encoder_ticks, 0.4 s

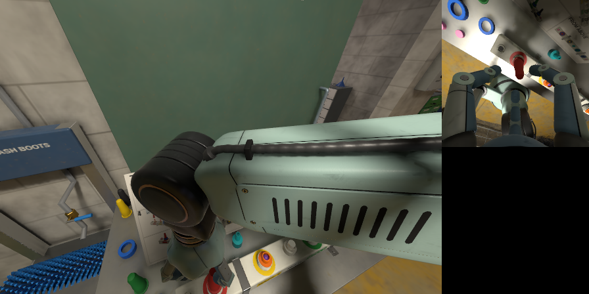R joints -48 -23 121 -10 74 135, 189 173 211, 1 0 -100, 10 -100 0, 56, tips 0 -36 146, 31 18 147, -31 18 147. Torso joints 127. Base. Camera 70 177 575, 77 -29 -56, -36 -93 0
1497,1781,3428,1939,2894,3581,56,0,-36,146,31,18,147,-31,18,147,127,0,0,2048

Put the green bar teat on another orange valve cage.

1445,1955,3322,1929,2838,3646,56,0,-36,146,31,18,147,-31,18,147,127,0,0,2048
